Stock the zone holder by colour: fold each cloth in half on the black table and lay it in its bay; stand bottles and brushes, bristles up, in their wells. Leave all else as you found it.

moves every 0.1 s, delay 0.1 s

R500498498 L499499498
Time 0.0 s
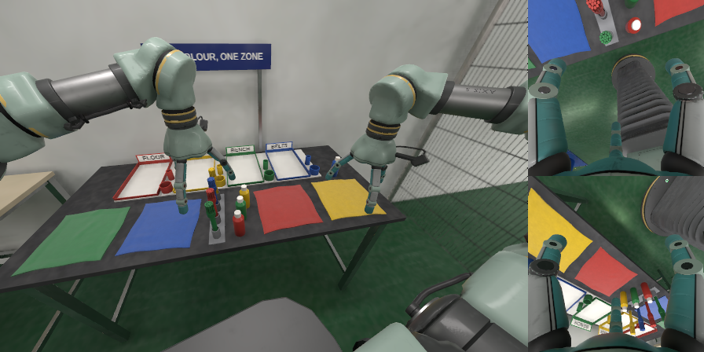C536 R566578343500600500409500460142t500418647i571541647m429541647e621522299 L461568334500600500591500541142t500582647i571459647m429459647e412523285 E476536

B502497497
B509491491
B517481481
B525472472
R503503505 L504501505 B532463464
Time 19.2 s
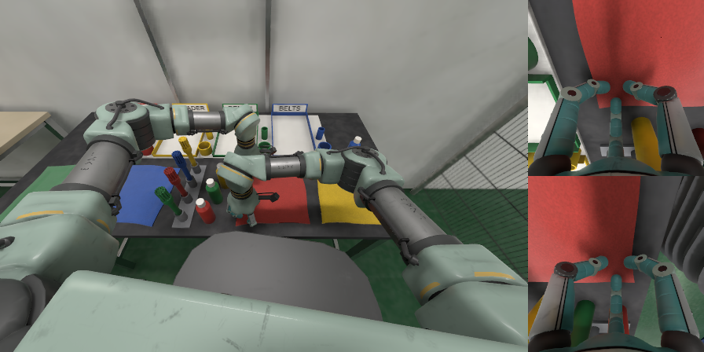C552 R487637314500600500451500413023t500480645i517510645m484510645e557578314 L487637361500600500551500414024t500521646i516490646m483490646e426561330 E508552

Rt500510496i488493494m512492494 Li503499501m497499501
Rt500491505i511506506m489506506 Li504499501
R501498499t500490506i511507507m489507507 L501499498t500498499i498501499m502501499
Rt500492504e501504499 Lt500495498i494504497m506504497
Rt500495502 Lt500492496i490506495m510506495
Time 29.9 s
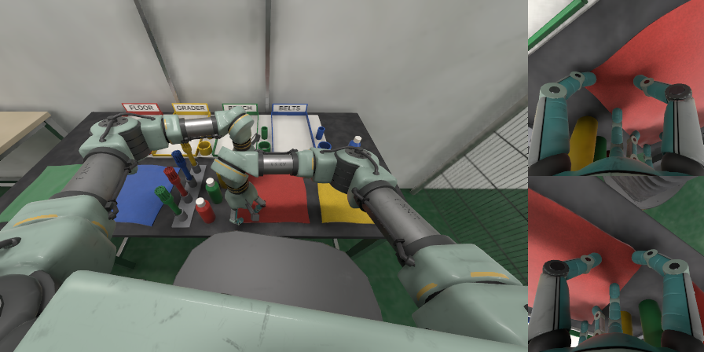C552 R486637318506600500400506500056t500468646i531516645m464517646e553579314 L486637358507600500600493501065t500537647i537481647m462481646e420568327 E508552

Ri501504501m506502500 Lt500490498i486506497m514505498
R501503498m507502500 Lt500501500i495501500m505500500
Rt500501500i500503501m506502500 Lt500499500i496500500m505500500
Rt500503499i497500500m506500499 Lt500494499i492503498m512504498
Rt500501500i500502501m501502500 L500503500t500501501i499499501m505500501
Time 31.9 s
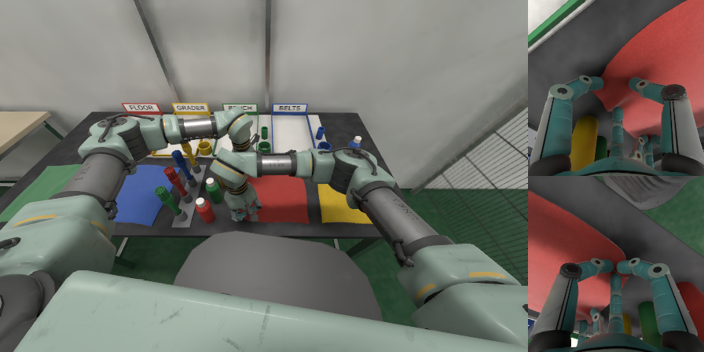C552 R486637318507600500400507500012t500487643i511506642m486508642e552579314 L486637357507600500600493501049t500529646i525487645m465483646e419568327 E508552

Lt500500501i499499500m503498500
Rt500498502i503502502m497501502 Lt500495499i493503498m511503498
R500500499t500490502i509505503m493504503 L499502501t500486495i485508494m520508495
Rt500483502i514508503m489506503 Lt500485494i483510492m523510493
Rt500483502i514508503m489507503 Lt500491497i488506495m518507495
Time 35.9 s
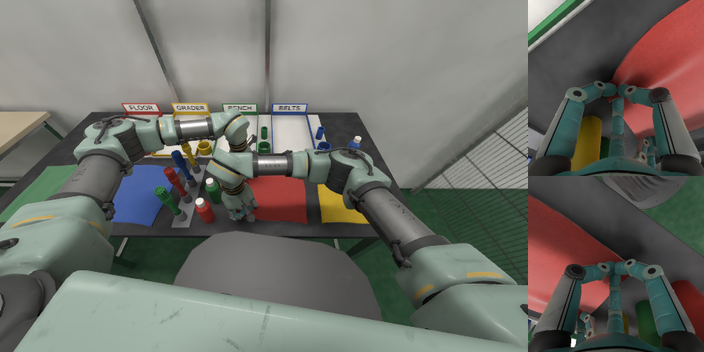C552 R483638318507600500400507500000t500492642i505502641m494501641e549579314 L483638357508600500600492500005t500511643i509498642m490498643e417568326 E508552

Ri480490485 L496501499
R498500499 L496502499
Lm525511482
Li477510484
Rt500517490 Lt500482489
Rm521490484
hold
Ri479489484
Rt500517489
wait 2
R499498499 L497500499
R500495499 L498498499
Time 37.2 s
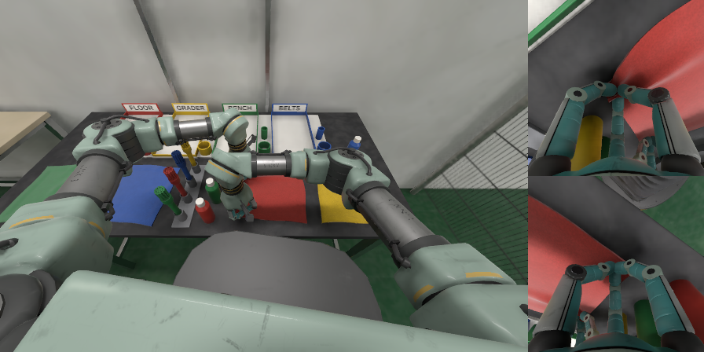C552 R483638318507600500400507500000t500492643i505502642m494501642e548579314 L483638357508600500600492500005t500511643i509498642m490498643e416568326 E508552

R500493499 L498496499
R501490499 L499494499
R502489499t500517489 L501492499
R502489499i479489483 L502491498
R503490499t500498504i503503505m497503505 L503491498
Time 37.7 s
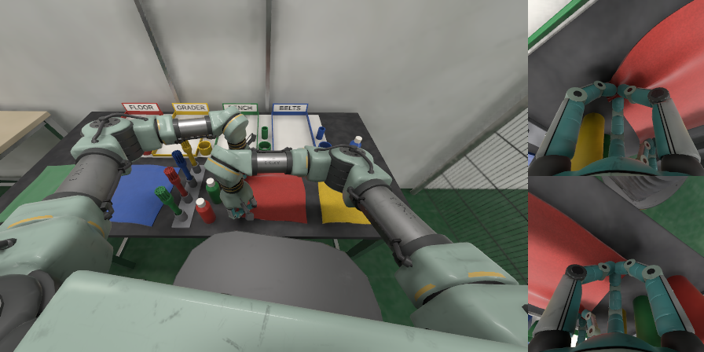C552 R483635317507600500400507500000t500492643i505502642m494502642e549577314 L483636357507600500600493501005t500511643i509497642m490498643e417567325 E508552

R502492499
Rt500500503i502502504m499502504 L502495499
Rt500504500i498499501m503499501
Rt500505500i496498500m504498500
Rt500505498i495497497m506497497
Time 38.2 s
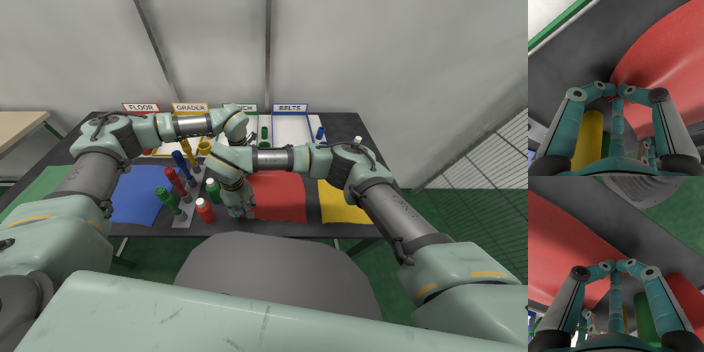C552 R484633317507600500400507500000t500492647i507504647m493504647e550576314 L483635357507600500600493501005t500511643i509497642m489498643e417566326 E508552

Ri495497497m505497497
R501499500500501500500t500502497i497498497m503498497 L501498499499500500500
R502498501500502501500t500500499i500499499m501500499 L501498499497500501500
R502498502500504501500t500493500i506503500m495503500 L501498499496500501500
R503498502500504501500t500496500i503502500m497502500 L501499500496500501500
R503499502501504501500t500491500i508505500m492505500 L501499500496500501500
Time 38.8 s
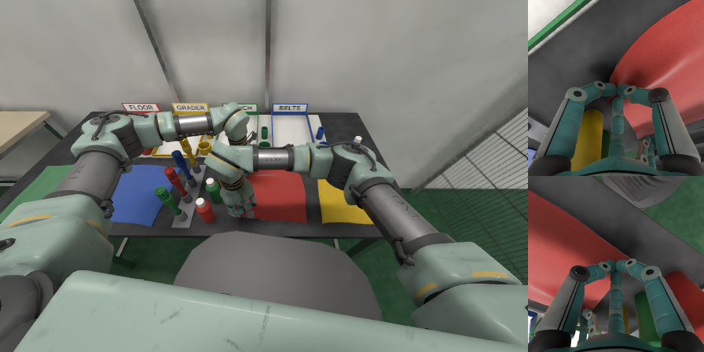C552 R484633318506600500400506502005t500489647i509505646m491505646e550576314 L483634357507600497600493501005t500511643i509497642m489498643e418566326 E508552

R503499503501504501500t500497500i503502500m497502500 L500499499496500501500
R503499503501504502500t500492500i508504500m492504500 L500498499495500501500
R503498503500505502500t500497500i503502500m497502500 L500498499495500501500
R503498503500505501500t500492500i508504500m492504500 L501498500495500501500
R503498503500504501500t500497500i503502500m497502500 L501498500496501501500
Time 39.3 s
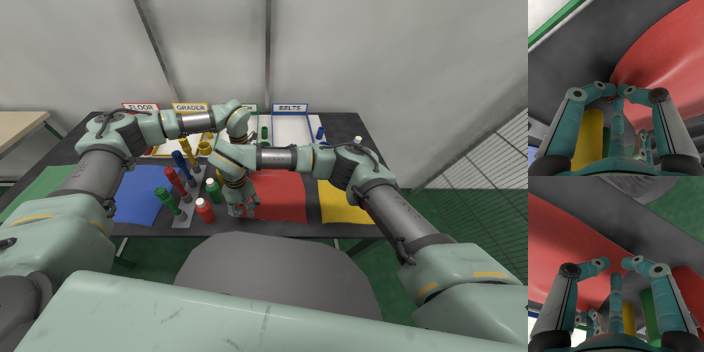C552 R485633320504600500400504508022t500481647i516509646m484509646e552577314 L483634357506599490600495501005t500511643i509497642m489498643e420565327 E508552

R502498503500504501500t500492500i507504500m493504500 L501498500496501501500
R502498502500504501500t500497500i503502500m497502500 L501498499496500501500
R502498502500504501500t500492500i507504500m493504500 L501499500495500501500
R503499502501504501500t500497500i503502500m497502500 L501499499495500501500
R503499502501504501500t500492500i507504500m493504500 L501498499495500501500
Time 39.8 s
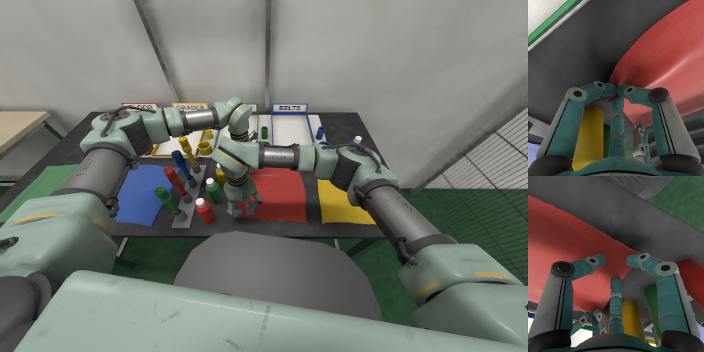C552 R485632321503600499401503514040t500471647i524514646m476514646e553578314 L483634357504599484600496501005t500511643i509497642m489498643e423565328 E508552

R503499502501504502500t500497500i503502500m497502500 L501498499496500501500
R502499502500505502500t500492500i507504500m493504500 L501498500496500501500
R502499502500505501500t500497500i503502500m497502500 L500499499496500501500
R502499501500504501500t500492500i507504500m493504500 L500499500495500501500
R502498501500504501500t500497500i503502500m497502500 L501499499495500501500m526511481
